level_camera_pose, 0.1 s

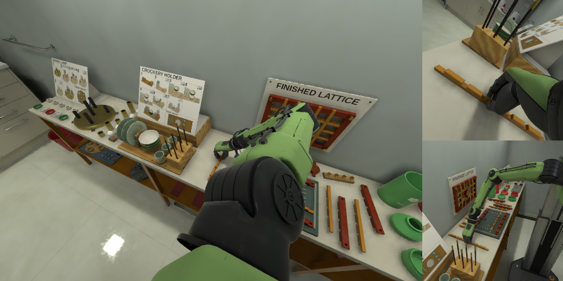R 54 725 523, -1 100 3, -90 -2 44, 7, tips 16 35 124, 23 57 125, 7 57 125, -10 37 63. Base. Head -65 48. Camera 748, 0 74 67, 100 0 0
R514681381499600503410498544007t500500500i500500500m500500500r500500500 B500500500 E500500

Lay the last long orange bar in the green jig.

R514679381499600502410498543000t502519493i498491497m499490495 E501500
